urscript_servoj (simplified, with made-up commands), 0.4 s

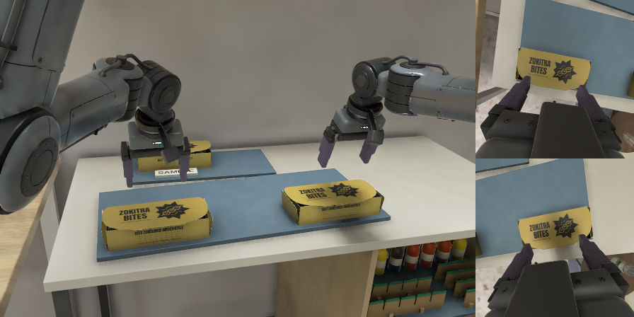R joints -23 12 -14 118 5 -73 14, 356 -205 1023, 35 0 -94, -1 -100 0, 94. L joints -17 25 -16 117 -31 -72 57, 357 209 1023, 34 0 -94, 0 -100 0, 94. Torso joints 709. Base. Camera -411 268 1387, 88 -26 -39, -27 -96 2
right: servoj([-0.4028, 0.2118, -0.2530, 2.0591, 0.0855, -1.2793, 0.2523])
right: rq_move(0)
left: servoj([-0.2989, 0.4329, -0.2759, 2.0432, -0.5369, -1.2526, 0.9984])
left: rq_move(0)
set_torso([0.709])
set_base([0.000, 0.000, 0.0000])

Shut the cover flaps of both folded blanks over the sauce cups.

halt
